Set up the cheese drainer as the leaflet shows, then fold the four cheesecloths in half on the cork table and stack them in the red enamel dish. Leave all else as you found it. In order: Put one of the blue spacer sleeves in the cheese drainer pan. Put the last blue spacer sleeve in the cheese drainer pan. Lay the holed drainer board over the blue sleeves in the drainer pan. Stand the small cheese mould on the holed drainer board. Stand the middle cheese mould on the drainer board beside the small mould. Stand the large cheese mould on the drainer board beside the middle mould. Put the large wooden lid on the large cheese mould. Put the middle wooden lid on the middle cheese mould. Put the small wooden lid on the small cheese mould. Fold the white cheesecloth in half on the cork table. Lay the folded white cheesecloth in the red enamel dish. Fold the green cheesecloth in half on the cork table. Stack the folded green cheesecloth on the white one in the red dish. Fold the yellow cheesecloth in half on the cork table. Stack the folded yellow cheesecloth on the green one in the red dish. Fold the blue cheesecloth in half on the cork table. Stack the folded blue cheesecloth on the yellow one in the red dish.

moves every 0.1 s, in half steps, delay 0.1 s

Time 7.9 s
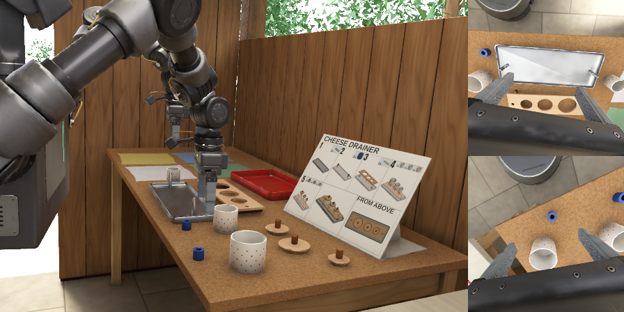C511 R485581491500600500478500598110e466476438 L451566597500600500478500598110e390476596

hold
R500502500 L502502493500504500500
R500506500500500500494e508508499 L505508485500510500493
R498512501e513512499 L511516472500516500500
R499516503500500500494 L514522460500524500493
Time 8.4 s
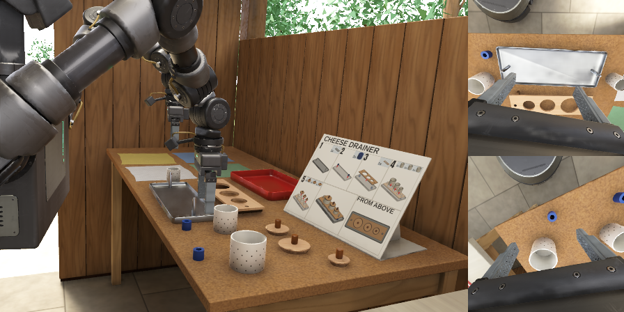C511 R485582491500600500478500598104e467476438 L451567595500600500483500599103e391476596

R499520503 L518526452500530500500
R499522503500500500495 L519530445500534500494
R499524503 L520532443500536500500e540512499
R498524501500500500494e515518505 L520532441500536500494e542524509
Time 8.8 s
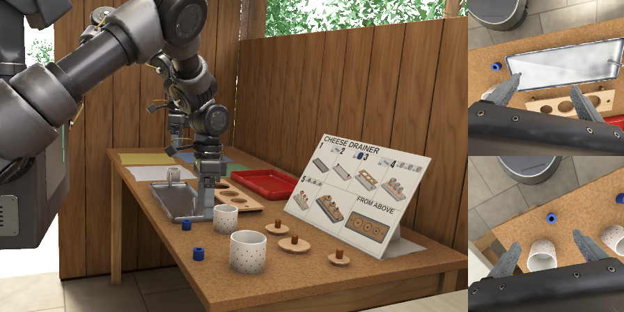C511 R485586492500600500478500598093e469479439 L455572587500600500501500600090e397476594

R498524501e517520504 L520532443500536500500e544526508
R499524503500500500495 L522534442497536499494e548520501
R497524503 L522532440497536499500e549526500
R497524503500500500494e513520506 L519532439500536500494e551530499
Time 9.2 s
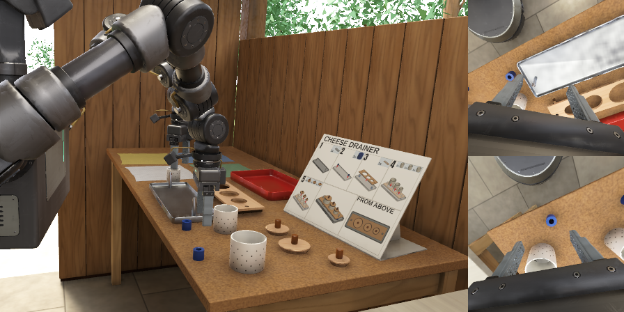C511 R484592492500600500478500598082e471483440 L460579573500600500530500595078e407480595

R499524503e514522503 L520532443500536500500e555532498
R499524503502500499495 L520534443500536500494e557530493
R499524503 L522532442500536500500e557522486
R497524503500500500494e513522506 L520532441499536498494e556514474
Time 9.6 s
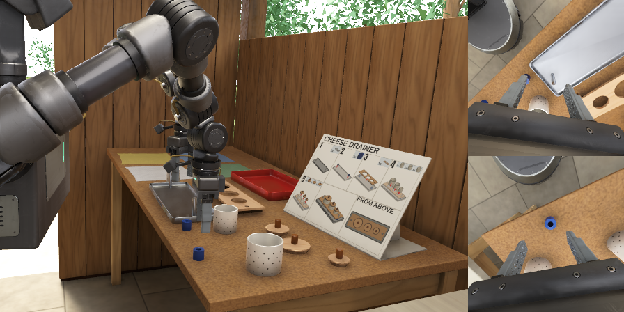C511 R484597493500600500478500598071e474487442 L464586561500600501553500585066e418486594

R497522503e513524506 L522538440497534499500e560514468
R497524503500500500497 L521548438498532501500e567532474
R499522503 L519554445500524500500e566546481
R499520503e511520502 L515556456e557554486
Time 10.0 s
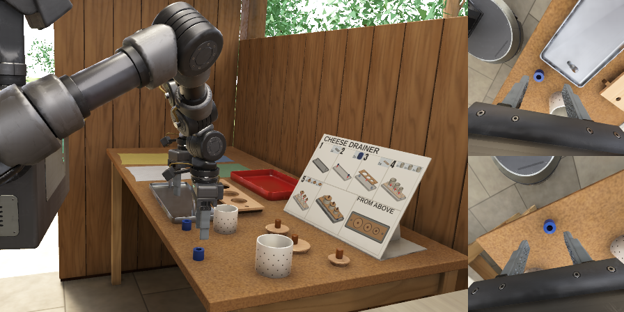C511 R483601493500600500478500598062e476491443 L468595549500600500572500570060e431490588

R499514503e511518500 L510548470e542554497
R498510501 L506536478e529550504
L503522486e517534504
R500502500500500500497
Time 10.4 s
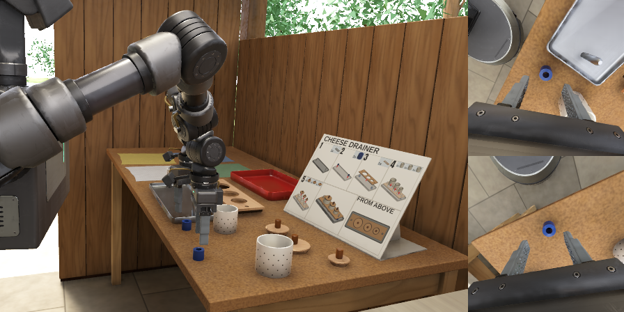C511 R483604494500600500478500598062e478495444 L470604543500600500573500568060e441501587

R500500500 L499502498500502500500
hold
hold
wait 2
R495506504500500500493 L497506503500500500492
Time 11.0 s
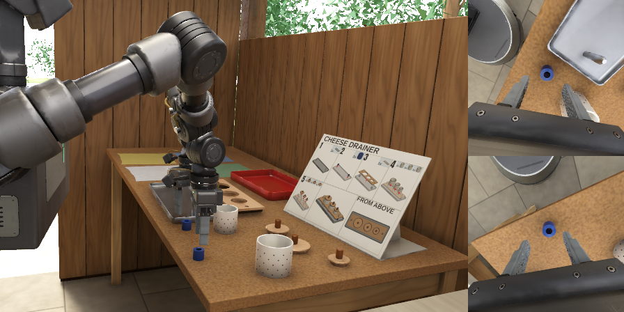C511 R483604494500600500478500598059e478495444 L470604543500600500574500567060e442503587

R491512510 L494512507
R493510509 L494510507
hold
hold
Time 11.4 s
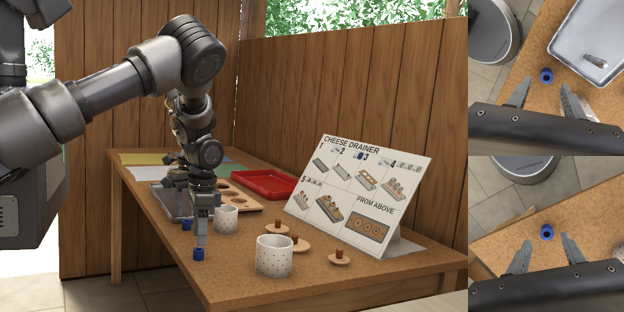C511 R482606495500600500478500598052e477496445 L470606543500600500574500567052e442504587

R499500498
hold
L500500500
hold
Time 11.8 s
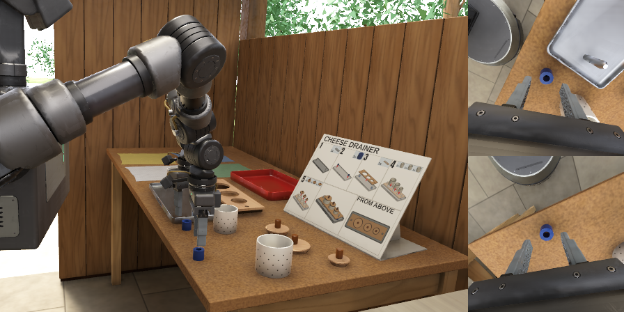C511 R482606495500600500478500598052e477496445 L469606544500600500574500567052e441504588

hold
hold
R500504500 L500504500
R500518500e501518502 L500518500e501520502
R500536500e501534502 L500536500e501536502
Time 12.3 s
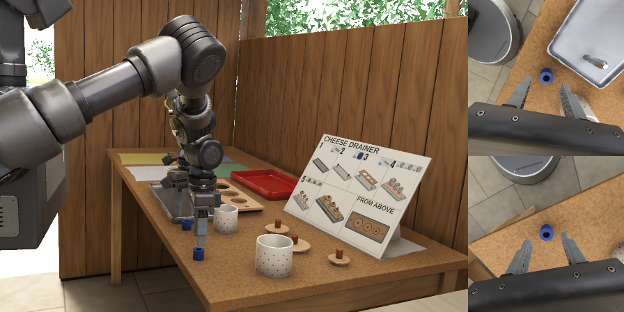C511 R482606495500600500478500598052e478497445 L469606544500600500574500567052e442504588

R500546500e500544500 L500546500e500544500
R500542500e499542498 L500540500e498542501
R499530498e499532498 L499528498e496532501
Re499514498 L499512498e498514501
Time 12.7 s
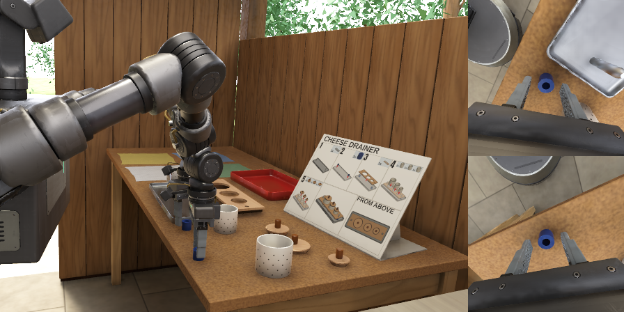C511 R482615495500600500478500598052e478505446 L469615544500600500574500567052e442513588

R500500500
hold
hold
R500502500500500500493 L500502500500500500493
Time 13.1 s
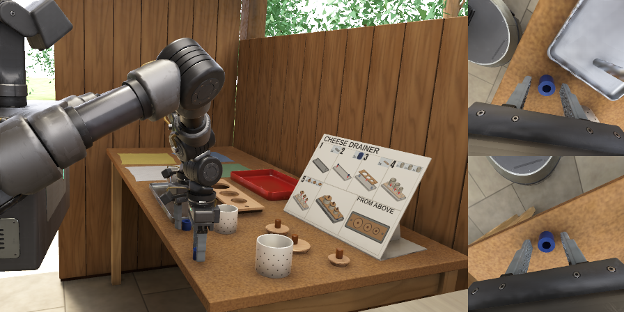C511 R482616495500600500478500598052e477506445 L469616543500600500574500567052e442514588

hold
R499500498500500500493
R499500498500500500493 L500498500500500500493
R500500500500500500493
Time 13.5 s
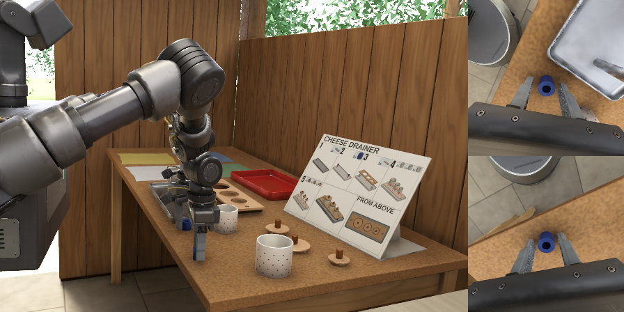C511 R482616495500600500478500598041e478506445 L469616544500600500574500567045e442514588

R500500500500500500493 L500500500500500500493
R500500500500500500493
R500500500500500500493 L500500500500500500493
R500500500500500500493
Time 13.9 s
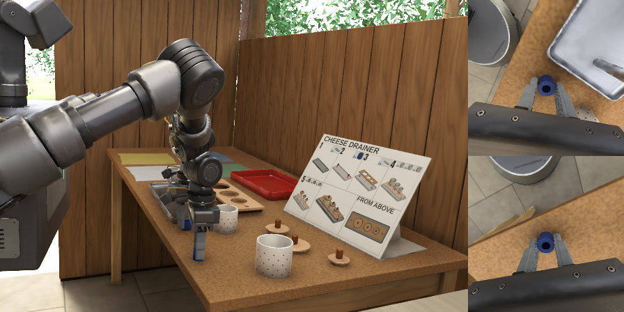C511 R482616495500600500478500598028e478506445 L469616544500600500574500567031e442514588

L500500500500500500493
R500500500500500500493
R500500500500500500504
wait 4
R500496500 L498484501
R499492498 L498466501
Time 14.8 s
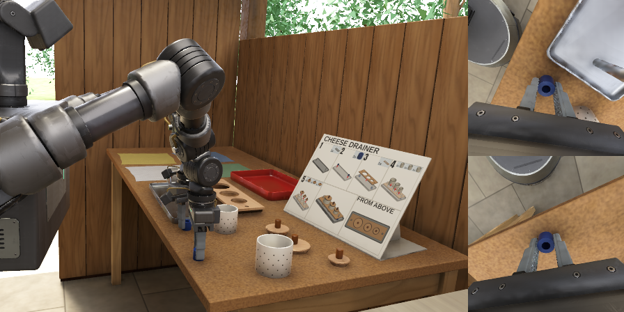C511 R482616495500600500478500598027e478506446 L469616544500600500574500567027e442514588

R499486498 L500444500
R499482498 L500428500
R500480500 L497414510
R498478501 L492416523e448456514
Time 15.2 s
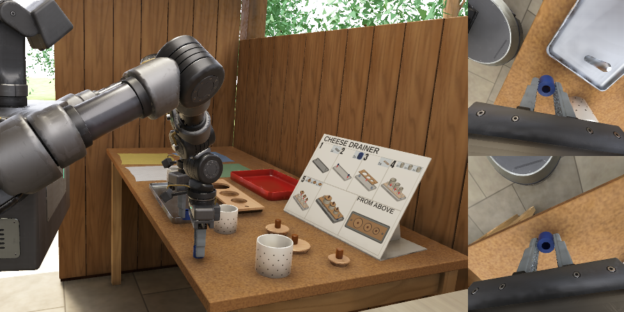C511 R482614495500600500478500598027e477505445 L469606544500600500574500567027e437507588

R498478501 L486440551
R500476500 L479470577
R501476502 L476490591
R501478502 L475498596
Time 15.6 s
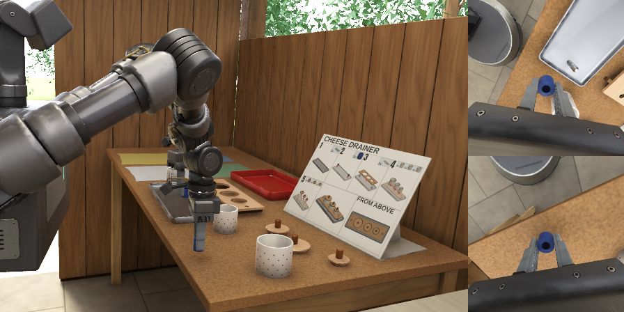C511 R482609495500600500478500598027e476502443 L467593553500600500574500567027e425501593

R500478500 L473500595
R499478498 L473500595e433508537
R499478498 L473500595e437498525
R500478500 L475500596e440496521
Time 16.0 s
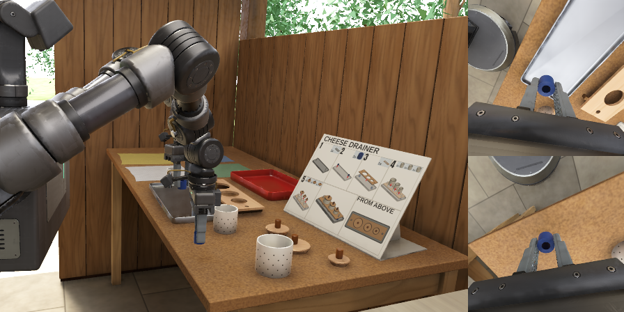C511 R482605495500600500478500598027e475499442 L461593573500600499574500567027e411504603

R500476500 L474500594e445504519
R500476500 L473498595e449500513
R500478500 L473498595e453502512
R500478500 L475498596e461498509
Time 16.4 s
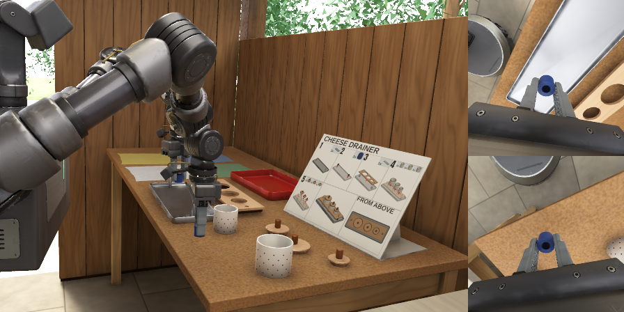C511 R482600495500600500478500598027e473496441 L456593592500600499574501567027e399505607

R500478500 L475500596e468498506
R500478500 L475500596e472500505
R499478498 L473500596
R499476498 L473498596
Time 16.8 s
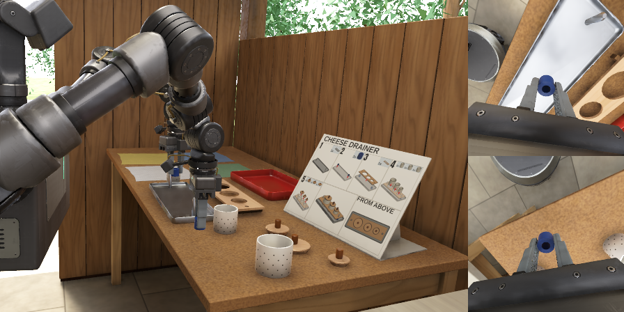C511 R482596496500600500478500598027e472493440 L451593611500600499574501567027e392505608

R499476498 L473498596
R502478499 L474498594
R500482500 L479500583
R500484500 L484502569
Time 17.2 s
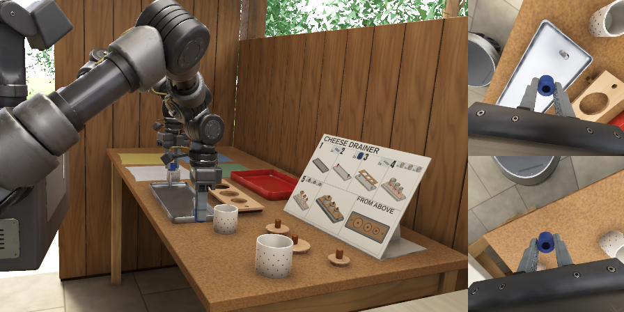C511 R482591495500600500478500598027e470490438 L446593629500600499574500567027e389507610

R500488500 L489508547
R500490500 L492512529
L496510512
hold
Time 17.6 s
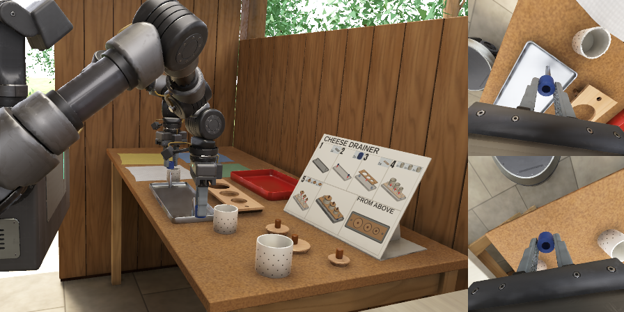C511 R482589495500600500478500598027e469489438 L443594641500600500574500567027e391509610

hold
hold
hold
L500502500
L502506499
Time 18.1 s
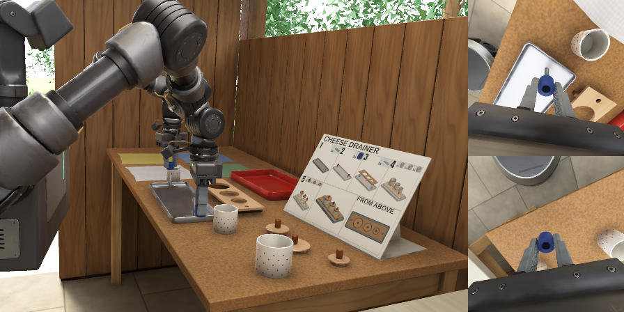C511 R482588496500600500478500598027e469489438 L442595642500600500574500567027e391509611

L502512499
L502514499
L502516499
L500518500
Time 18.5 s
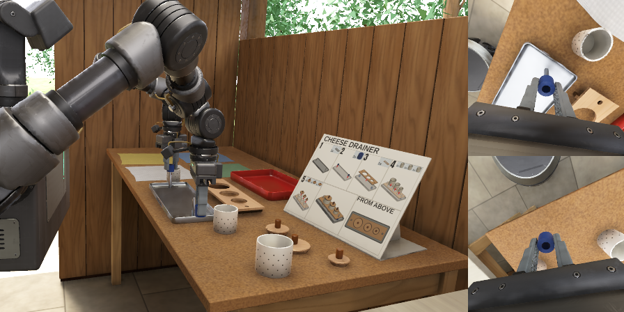C511 R482588496500600500478500598027e469489438 L443598642500600500574500567027e391510611

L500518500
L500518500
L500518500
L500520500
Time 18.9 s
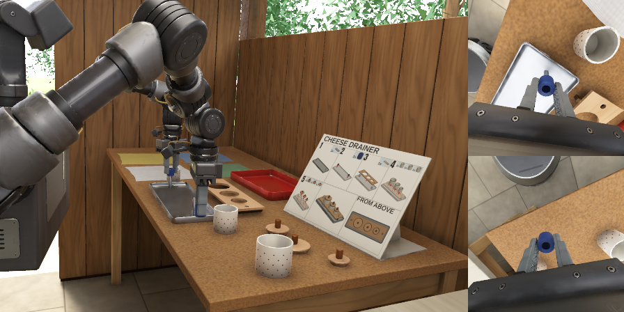C511 R482588496500600500478500598027e469489438 L443602642500600500574500567027e392512612

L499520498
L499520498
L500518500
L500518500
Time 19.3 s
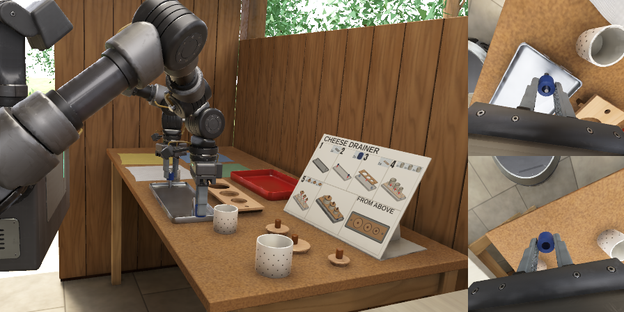C511 R482588496500600500478500598027e469489438 L443606642500600500574500567027e392514613

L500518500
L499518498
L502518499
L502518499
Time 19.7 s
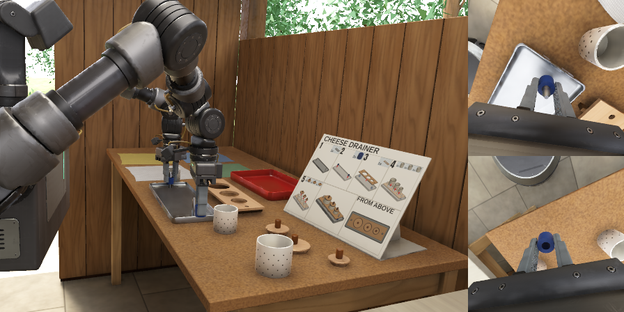C511 R482588496500600500478500598027e469489438 L443610642500600500574500567027e392516613

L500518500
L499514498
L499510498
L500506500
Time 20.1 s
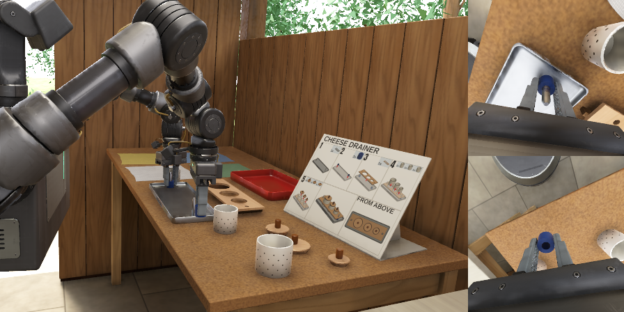C511 R482588496500600500478500598027e469489438 L443613642500600500574500567027e393518614

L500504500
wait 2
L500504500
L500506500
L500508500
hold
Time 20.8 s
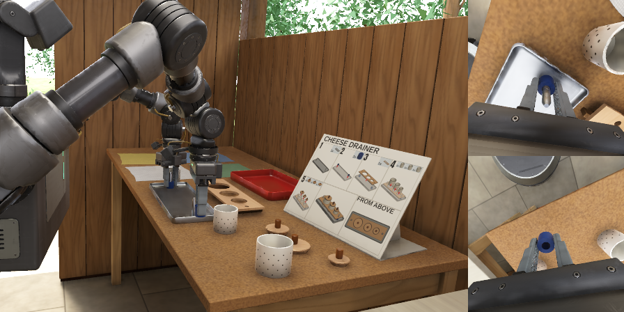C511 R482588495500600500478500598027e469489438 L443614642500600500574500567027e393518614

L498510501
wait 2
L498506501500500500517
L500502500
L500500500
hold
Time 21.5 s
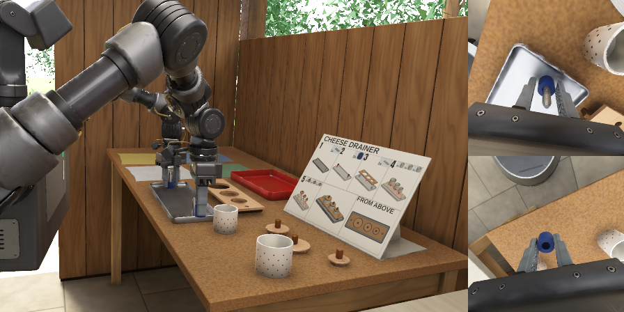C511 R482588495500600500478500598027e469489438 L443614642500600500574500567042e393519614

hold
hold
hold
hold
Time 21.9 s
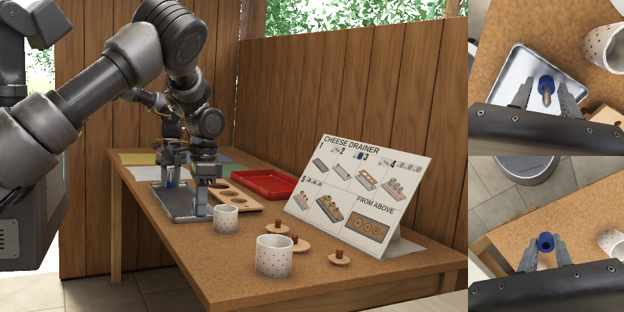C511 R482588495500600500478500598027e469489438 L443614642500600500574500567044e393518614

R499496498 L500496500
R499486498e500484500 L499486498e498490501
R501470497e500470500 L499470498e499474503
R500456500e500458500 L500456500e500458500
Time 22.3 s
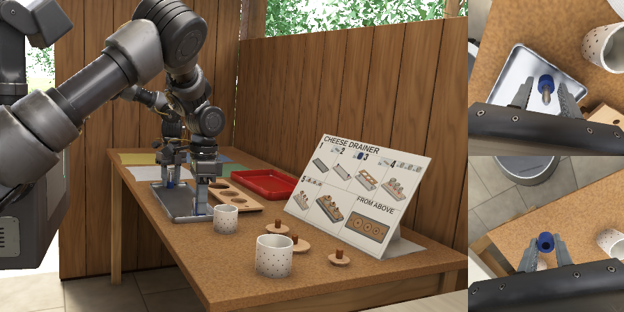C511 R482586495500600500478500598027e469488438 L443612642500600500574500567044e393518614

R500448500e497452499 L500446500e499452498
R500448500e497450499 L500446500e499452498
R499450498e497452499 L499448498e500452500
R500454500e500456500 L499456498e500456500
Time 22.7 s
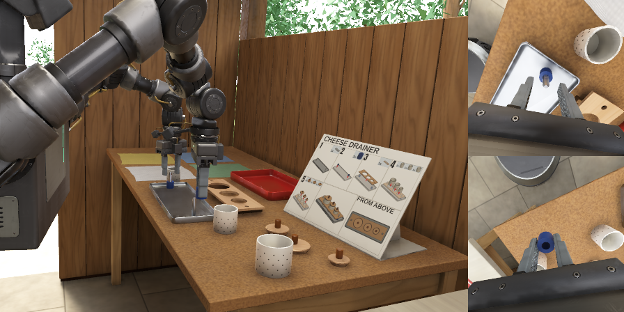C511 R482576495500600500478500598027e468478438 L443601642500600500574500567044e392508614

R500456500e500456500 L500458500e500456500
R500456500e500456500 L500456500e500456500
R499456498e500456500 L500456500e500456500
R500456500e500456500 L500456500e500456500
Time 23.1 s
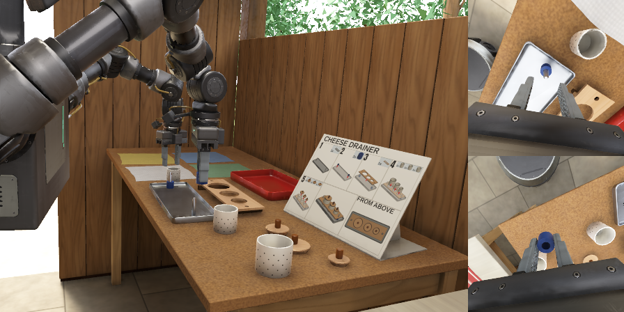C511 R482567495500600500478500598027e468469437 L443592642500600500574500567044e392499614

R500458500e500456500 L500456500e500456500
R500464500e503460503 L500462500e501460502
R499476498e505470502 L499476498e503470501
hold
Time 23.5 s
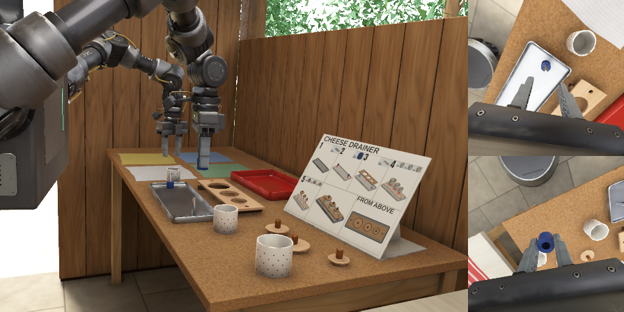C511 R482559495500600500478500598027e468460438 L443584642500600500574500567044e392490614

hold
hold
hold
R500498500 L500498500
hold
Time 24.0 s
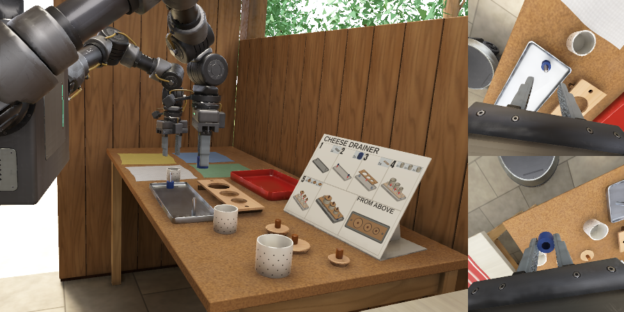C511 R482558495500600500478500598027e469459438 L443584642500600500574500567044e393489614

R500502496500504500500
R499506492500512500500
R499512486500520500500
R497516482500526500500
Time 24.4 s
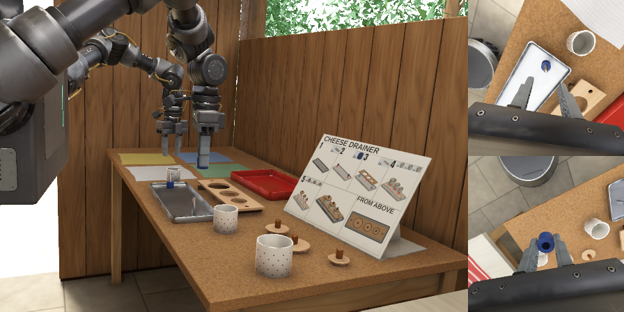C511 R482559495500600500482500598027e470459437 L443584642500600500574500567044e393489614

R498518477500532500500
R497520475500536500500
R496522474500536500500
R496524474500536500500
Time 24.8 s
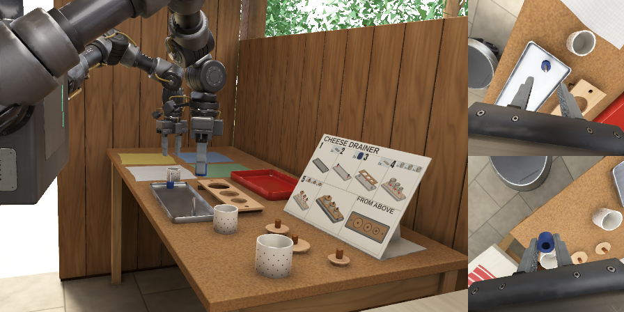C511 R481562491500600500504500600027e473461434 L443584642500600500574500567044e393489614

R496522474500538500500
R494522474500538500500
R496522474500538500500
R496524474500538500500
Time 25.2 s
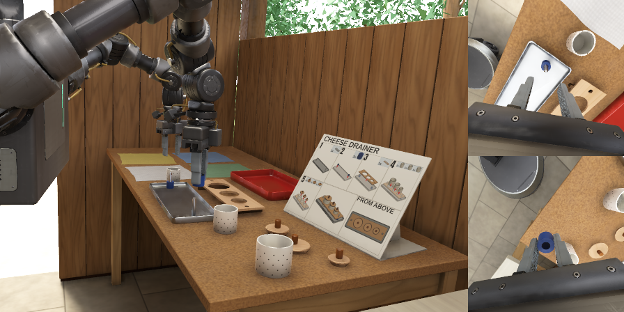C511 R481567486500600500527500596027e478464431 L443584642500600500574500567044e393489614

R496522474500536500500
R496522474500536500500
R497522475500538500500
R496522474500538500500
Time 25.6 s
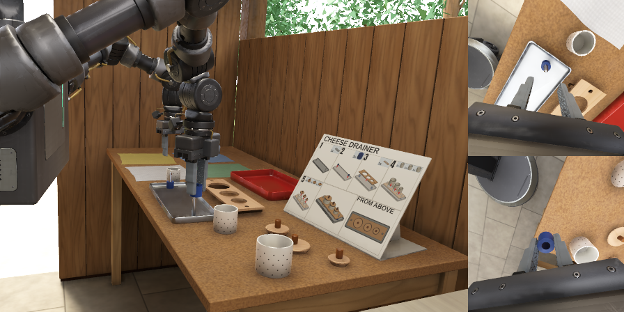C511 R480572480500600500554500584027e482468427 L443584642500600500574500567044e393489614

R496522474500538500500
R496522474500538500500
R496524474500538500500e511512489
R497524475500536500500e511512489
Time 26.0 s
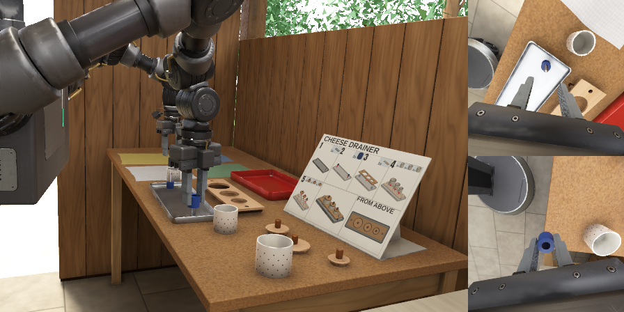C511 R479576476500600500572500569027e485471423 L443584642500600500574500567044e393489614

R496522474500536500500
R494522474500538500500
R496522474500538500500
R496522474500538500500
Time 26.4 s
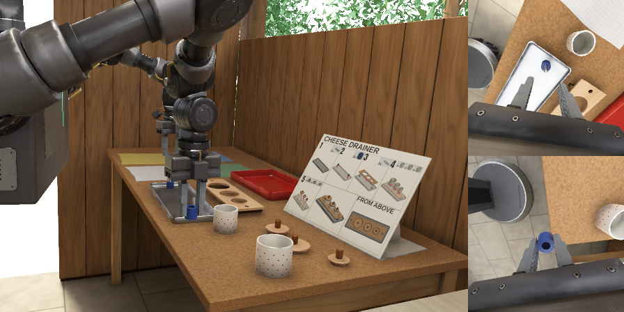C511 R478582470500600500590500545027e488474421 L443584642500600500574500567044e393489614

R496522474500538500500
R497522475500536500500
R498520477498534501500
R496518480500528500500
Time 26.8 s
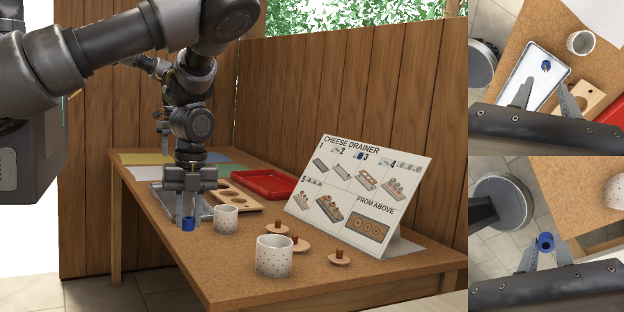C511 R478586465500600500598500519027e491478417 L443584642500600500574500567044e393489614

R496514484500522500500
R497510488500516500500
hold
R499502498500504500500
